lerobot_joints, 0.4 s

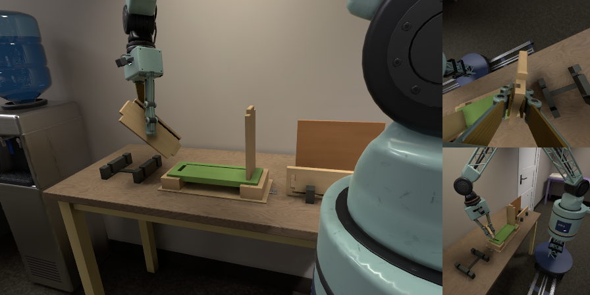R joints 38 45 94 9 57 -103, 649 -421 202, -12 27 -96, 84 -48 -25, 12. Torso joints 157. Camera 168 299 431, 30 -89 -34, -95 -30 -5
{"j1.pos": 37.8, "j2.pos": 45.2, "j3.pos": 93.7, "j4.pos": 9.4, "j5.pos": 56.8, "j6.pos": -102.9, "grip.pos": 7, "t1.pos": 156.5}

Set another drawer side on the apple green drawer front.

{"j1.pos": 44.8, "j2.pos": 46.1, "j3.pos": 92.8, "j4.pos": 19.7, "j5.pos": 65.0, "j6.pos": -127.4, "grip.pos": 0, "t1.pos": 156.5}
